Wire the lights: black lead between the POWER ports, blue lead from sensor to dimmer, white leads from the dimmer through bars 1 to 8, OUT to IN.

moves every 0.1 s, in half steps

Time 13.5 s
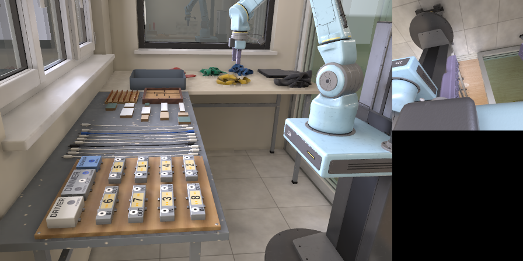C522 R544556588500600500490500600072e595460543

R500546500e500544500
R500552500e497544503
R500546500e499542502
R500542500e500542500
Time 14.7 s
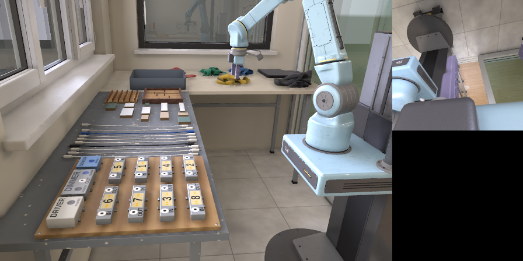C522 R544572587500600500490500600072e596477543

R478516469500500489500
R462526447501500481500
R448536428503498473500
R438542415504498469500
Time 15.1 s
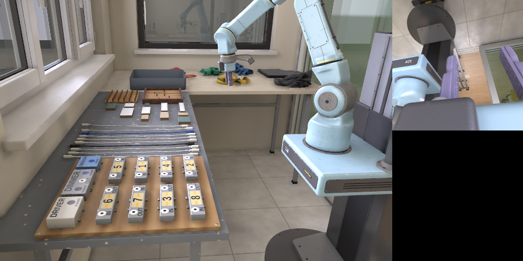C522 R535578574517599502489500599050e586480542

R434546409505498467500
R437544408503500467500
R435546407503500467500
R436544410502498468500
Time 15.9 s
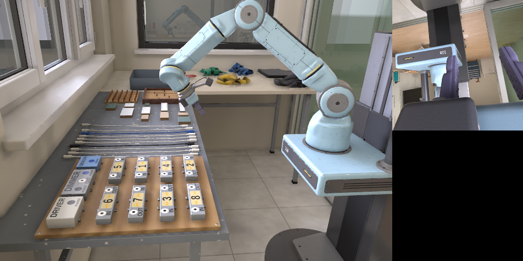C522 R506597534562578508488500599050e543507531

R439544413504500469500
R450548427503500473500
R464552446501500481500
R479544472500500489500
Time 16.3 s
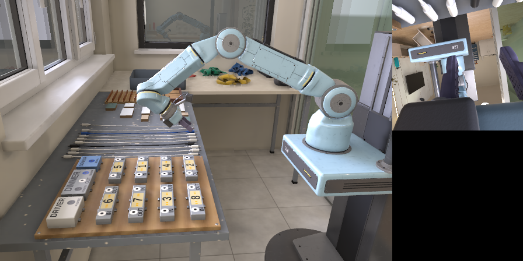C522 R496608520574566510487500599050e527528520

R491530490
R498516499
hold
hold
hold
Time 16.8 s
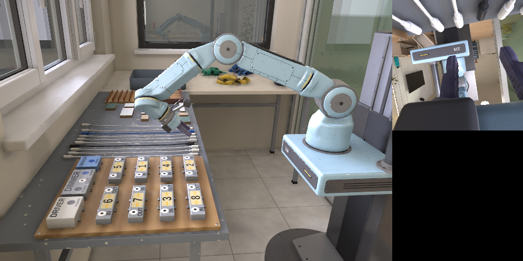C522 R495611519575566509487500599050e525533519

R501512513500502500472
R503526523
R504536528500502500500e495522526
R504542526500502500500
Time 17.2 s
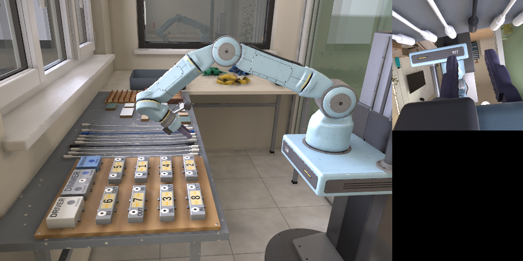C522 R496614523575566509488500599032e524536522

R503540519
R502534510
R502524505
R500516504500500500478
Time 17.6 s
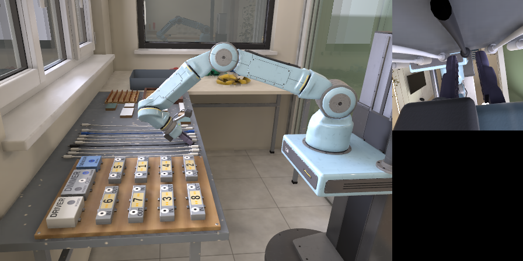C522 R496623526575565508489500599022e523541524

R500508504
R500502506
R500500506
R500500506
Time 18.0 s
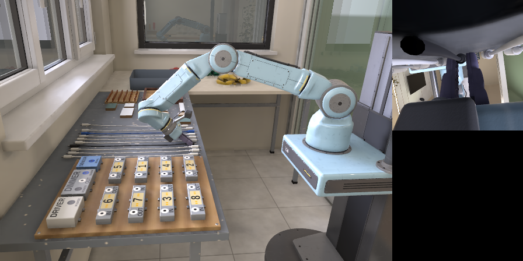C522 R496624527575565508489500599011e523542525

hold
hold
hold
R504486500
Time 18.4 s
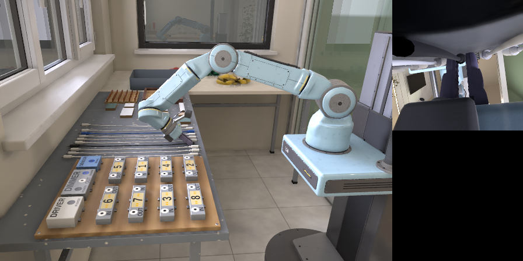C522 R496624528575565508489500599010e523542525

R513472501501500503500
R532454502500500504500
R554444505500500504500
R576444506499500508500
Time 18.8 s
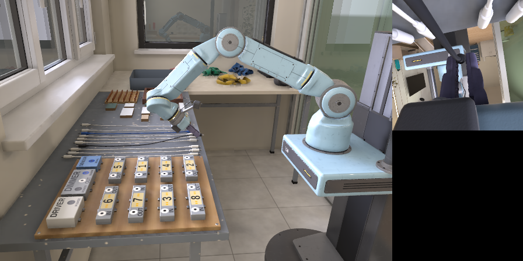C522 R505614529573568508489500599010e528529527

R593448507498500510500
R603450509499500513500
R612450508499500513500
R616448508499500513500
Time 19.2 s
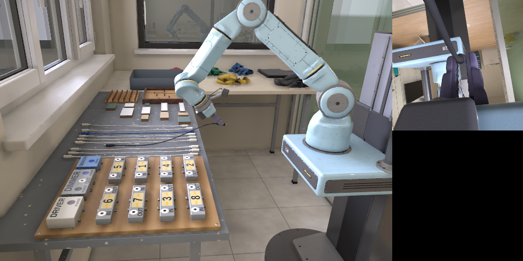C522 R529603531566575507489500599010e544505530

R614448509499500513500
R604452505498500514500
R590454497497500516500
R543462475498500521500
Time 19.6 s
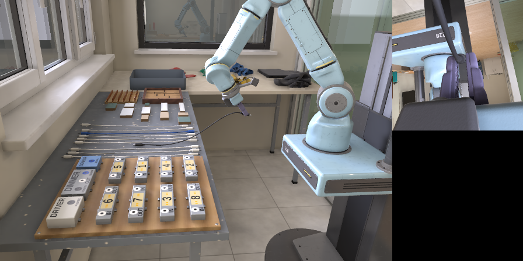C522 R550593531557582506490500599010e565486528

R489472450497502527500
R442482428497502533500e525480476
R417488415496502535500e506492476
R404490408495502537500
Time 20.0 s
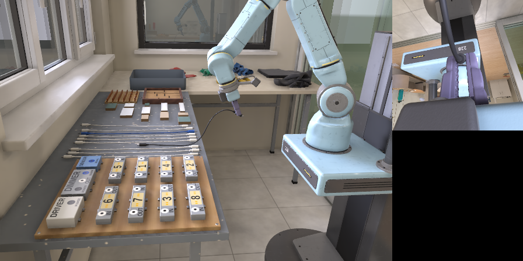C522 R536589514535594504491500600010e573481522

R403490405495502537500
R404492403496502535500
R406494399497502533500
R410498399497502533500
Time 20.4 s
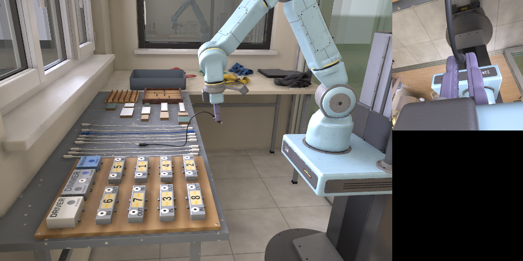C522 R516587493510600501492500600010e569482515

R415500397498502532500
R414500396498502532500
R413502398498502532500
R408502405498502532500
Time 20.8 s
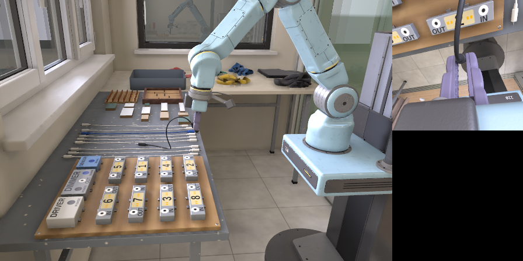C522 R498587471487599499494500600010e562486503

R401502415498502530500
R389504434498502532500
R378506449499502532500
R370506458499502532500e448556459
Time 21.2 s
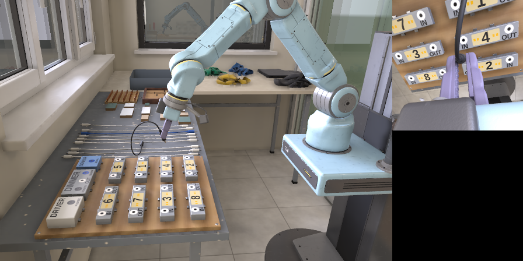C522 R473588456465594498495500600010e553495491

R370506463499502532500
R370508463499502532500
R373510455500502530500
R383514453500500526500
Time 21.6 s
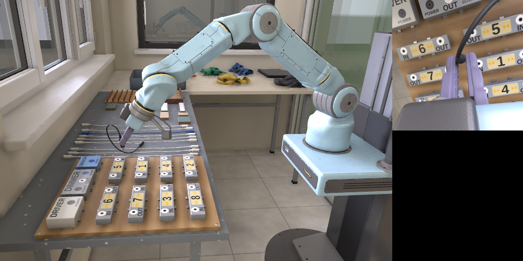C522 R449589448447585498496500600010e542510482

R397516452500500522500
R411518454499500517500
R428522461499502513500
R437524465500502511500
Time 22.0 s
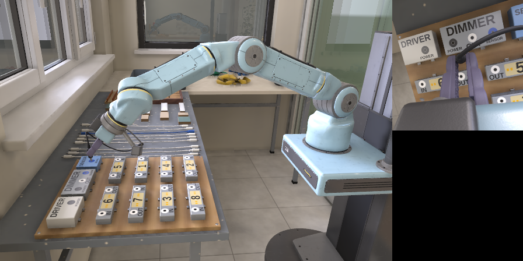C522 R428593437436577497497501600010e532531474

R446530469501500509500
R461548479501500507500
R475558487500500504500
R488552493
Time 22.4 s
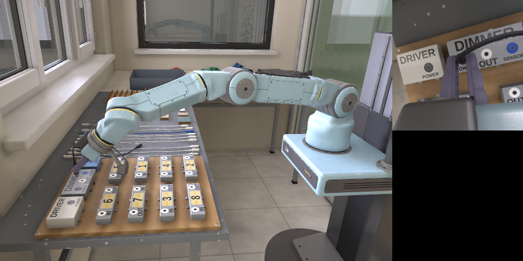C522 R421603432433575497496500600010e528552470

R496534498
R500514500
hold
hold
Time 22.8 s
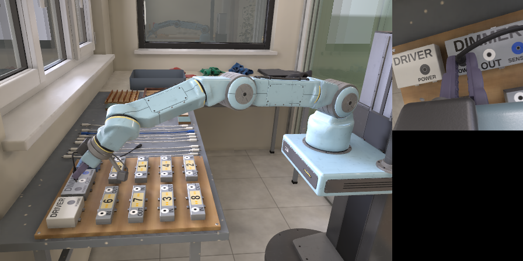C522 R421606432433574497496500600010e527556469

R503506497499500502500
R506514496
R506520496501500503500
R503524499
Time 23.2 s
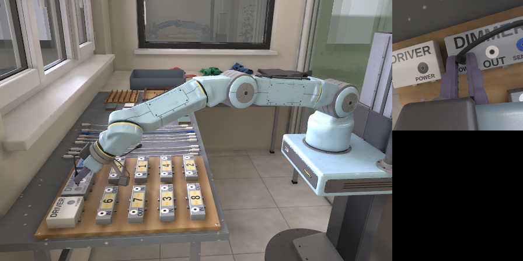C522 R422610432432573497496500600010e528554468

R501524498
R500524500
R502524501
R500530500
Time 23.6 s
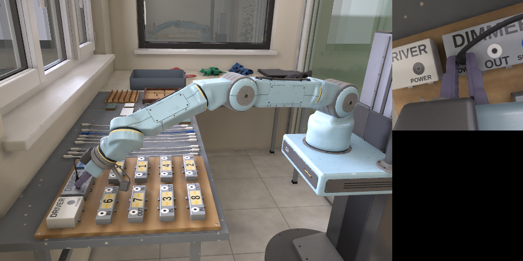C522 R422613432431572497496500600010e528556468

R500536500
R500540500
R502536501
R502534501500500496500
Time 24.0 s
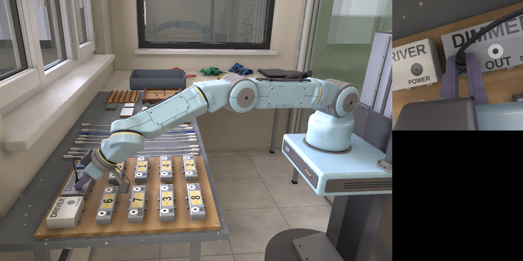C522 R421614432430571497496500600010e528557467

R502520501
R502506501
R502502501
hold
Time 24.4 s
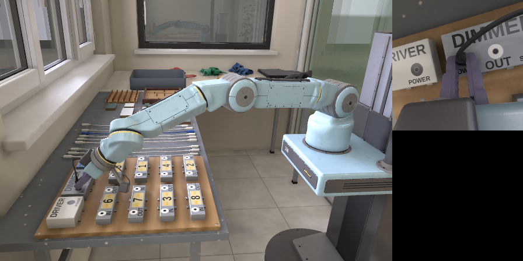C522 R421614432431573497496500600010e528557468

hold
R503502499501500498511
hold
hold
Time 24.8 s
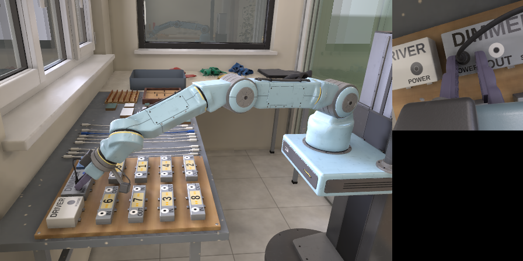C522 R422614431432573497496500600021e528557468

hold
R500498500
R499498497
R502488496
R510474496
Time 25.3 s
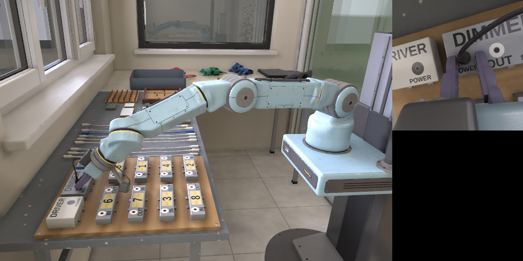C522 R422613431432573497496500600021e528556468

R516448498
R519424501
R518418514500494494508
R519430532501486483500
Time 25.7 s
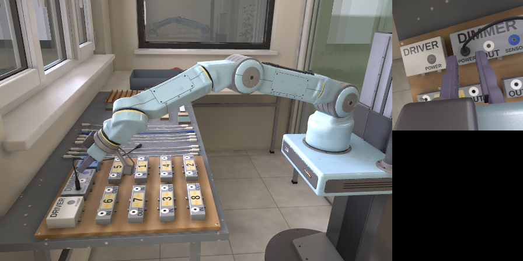C522 R426599432433574496495500600024e531541469

R521456552504476471500
R526482567507466464500e476478592
R528498577510460461500
R530504584512458462500
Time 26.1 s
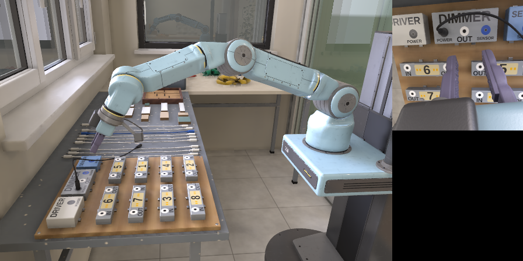C522 R431593446455589488472499596029e527535486

R530504582514458461500
R528504583518460462500
R528506583519462465500
R537506587523460466500
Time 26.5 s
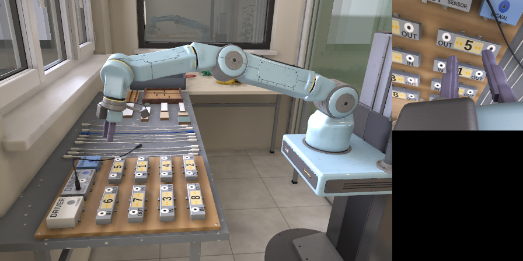C522 R437593463484598490444499583029e523542493

R548504596528458464500
R549506601532456466500
R540512601536454467500
R528522603540454471500
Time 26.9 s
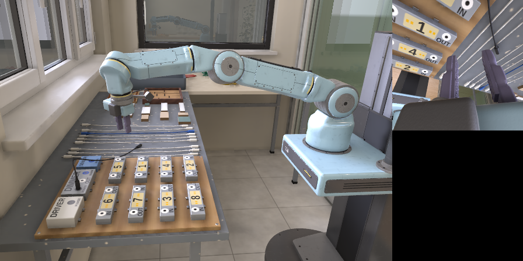C522 R447594485509599512420500560029e522545496

R516526600541456474500
R512528601544456477500
R511530598545454482500
R514530595542456487500
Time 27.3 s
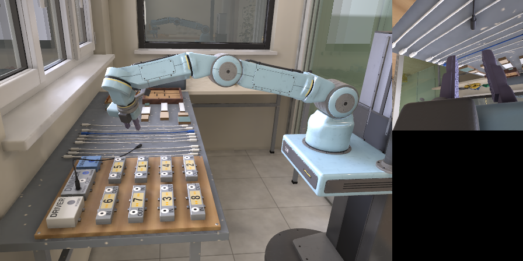C522 R450600506515587547405500530029e522544497

R514536584538462492500e510458517
R510550559530472495500
R505560535518484499500
R503556514509492499500
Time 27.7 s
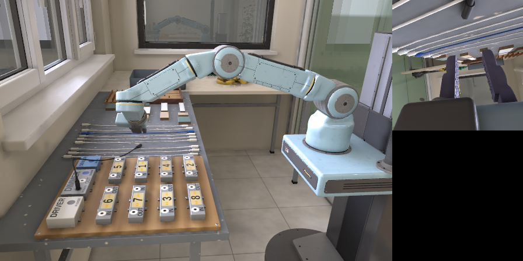C522 R452610520506575566400500509029e522541499

R502542505
R500524500
hold
hold
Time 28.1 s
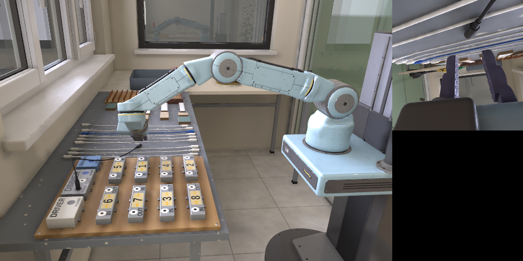C522 R452616520505574567400500508029e522544499

R496512500491496501500
R494524500484494502500
R491532501484494502500
R490532498487494501500
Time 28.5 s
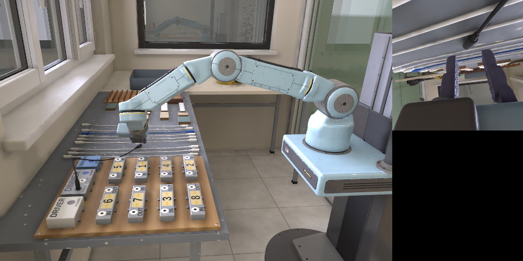C522 R451620520502579561400500504029e521544503

R493528497
R494518498497500501470
R492508499
R488502502
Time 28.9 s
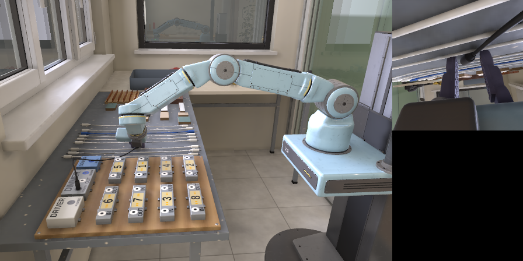C522 R449624520501581558400499503022e520547504

R488502502
R491502501
hold
hold
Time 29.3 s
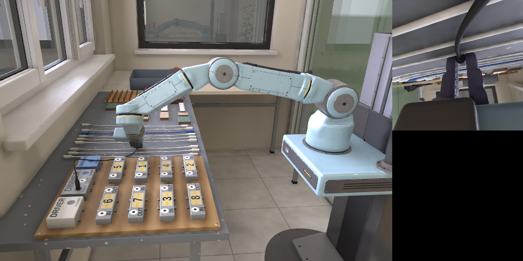C522 R447624520502581558400499503010e520550503

hold
R499490502
R498474499498500499500
R499450493496502498500
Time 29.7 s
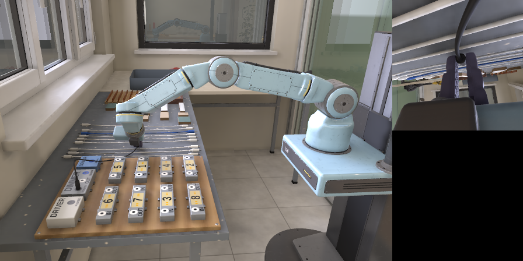C522 R447622520502582558400500503010e520548503

R497434481492506499500
R493426460482512501500
R490422437472520504500
R489424417463526506500
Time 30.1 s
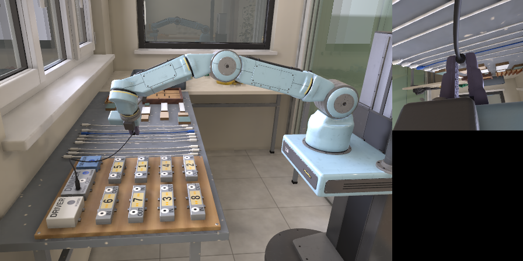C522 R446606511505588546401500512010e521544502

R489428407458528508500
R494430402457530510500
R497438399456532512500
R490456396454532517500
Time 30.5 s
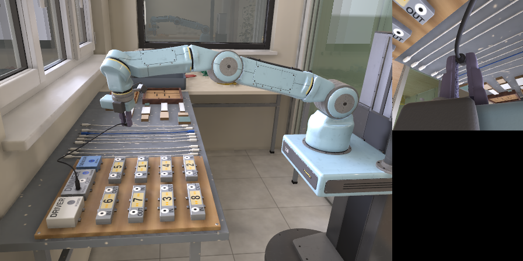C522 R444591490505599514406500534010e522543498

R478476393457532521500
R461488386455534524500
R452500382456536527500
R457504395460534529500e502484510
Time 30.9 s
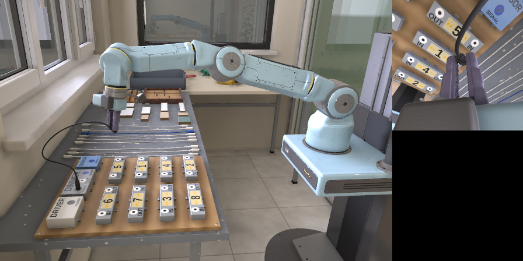C522 R437588466487598482418500557010e523542496

R466504405466530529500e507468520
R470500407467528532500
R473506404470528531500
R473508404472528531500
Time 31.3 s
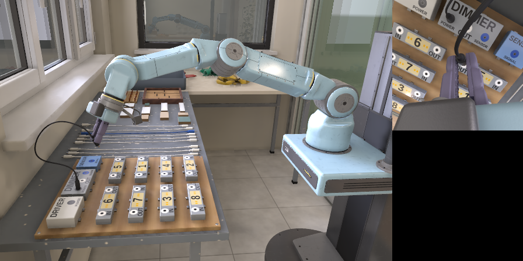C522 R432588448465588467430499572010e524536497

R474510398473528532500
R472518391476524531500
R476530397483518525500
R480542413488514519500
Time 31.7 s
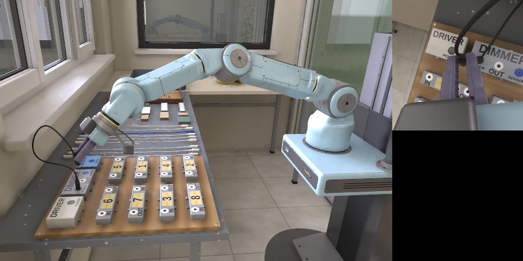C522 R425592423439569461446500584010e525541484

R487554444493508512500
R493562471497504507500
R498552490
R500534496
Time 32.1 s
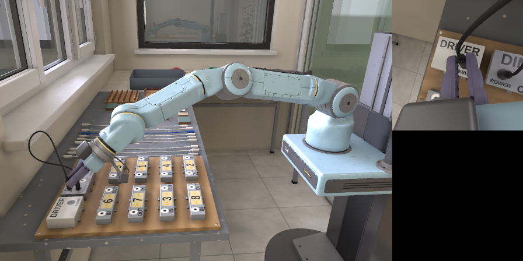C522 R423603415434564461450500586010e525551476

R500516500
hold
hold
hold
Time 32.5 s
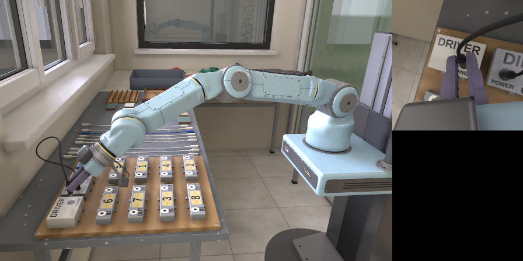C522 R423605415433564461450500586010e525552476

hold
hold
hold
hold
